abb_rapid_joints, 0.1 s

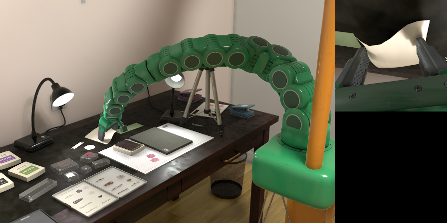R joints 10 22 -29 11 -13 16 49, 834 284 31, 51 -20 -83, -6 96 -27, 78. Camera -474 1303 731, 64 -69 -35, -74 -67 -2
MoveAbsJ [10.1,21.7,-29.3,11.0,-13.4,15.9,48.7], vmax, fine, tool0;
g_MoveTo 78.4;

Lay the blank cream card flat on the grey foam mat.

MoveAbsJ [9.9,22.1,-29.4,10.6,-15.9,16.9,49.1], vmax, fine, tool0;
g_MoveTo 78.0;
